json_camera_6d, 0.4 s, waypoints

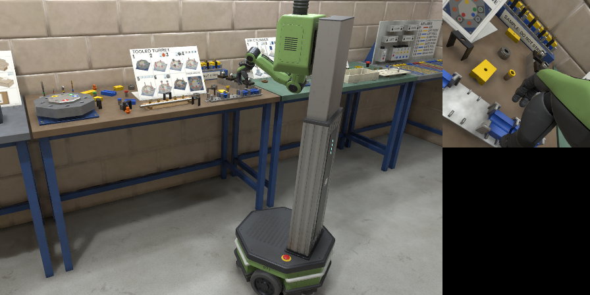R 133 -379 2157, 10 87 48, -47 -39 79, 58, tips 15 10 125, 24 83 125, 6 83 125, -10 40 66. Base. Camera 1472, 3 -91 -41
{"arm": {"position": [0.133, -0.379, 2.157], "rotation": [-0.878, 0.305, -0.369, -0.468, -0.387, 0.794], "gripper": 0.058, "thumb": [0.015, 0.010, 0.125], "index": [0.024, 0.083, 0.125], "middle": [0.006, 0.083, 0.125], "ring": [-0.010, 0.040, 0.066]}, "base": [0.000, 0.000, 0.000]}

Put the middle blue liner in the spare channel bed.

{"arm": {"position": [0.132, -0.378, 2.157], "rotation": [-0.878, 0.305, -0.370, -0.469, -0.386, 0.795], "gripper": 0.058, "thumb": [0.015, 0.010, 0.124], "index": [0.024, 0.083, 0.125], "middle": [0.006, 0.083, 0.125], "ring": [-0.010, 0.040, 0.066]}, "base": [0.025, 0.001, 0.101]}
